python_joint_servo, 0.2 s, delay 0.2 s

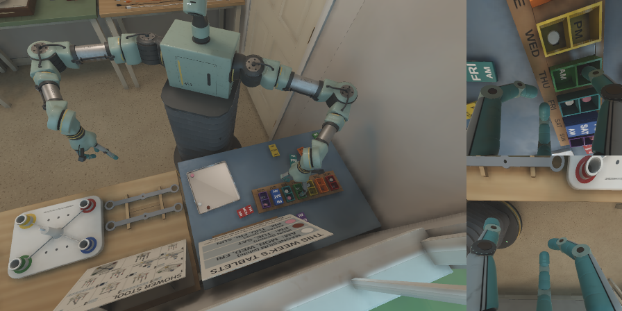R joints 97 65 -103 109 -120 99 -77, 443 -365 99, 0 0 -100, 1 -100 0, 62, tips 0 -85 146, 13 8 147, -14 8 147. L joints 68 91 -85 112 -122 87 38, 326 512 36, 0 0 -100, 74 67 0, 60, tips 0 73 146, 18 -10 133, -18 -10 133. Torso joints 316. Base. Camera 759 252 959, -47 -4 -88, -22 97 7
right.servo_j([1.686, 1.132, -1.803, 1.903, -2.092, 1.723, -1.345])
right.gripper.move(0.062)
right.move_thumb(0.000, -0.085, 0.146)
right.move_index(0.013, 0.008, 0.147)
right.move_middle(-0.014, 0.008, 0.147)
left.servo_j([1.190, 1.584, -1.490, 1.948, -2.130, 1.527, 0.667])
left.gripper.move(0.060)
left.move_thumb(0.000, 0.073, 0.146)
left.move_index(0.018, -0.010, 0.133)
left.move_middle(-0.018, -0.010, 0.133)
torso.move(0.316)
base.move(0.000, 0.000, 0.000)

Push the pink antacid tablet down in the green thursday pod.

right.gripper.move(0.061)
left.servo_j([1.199, 1.589, -1.477, 1.955, -2.128, 1.555, 0.652])
left.gripper.move(0.058)
left.move_thumb(0.000, 0.070, 0.148)
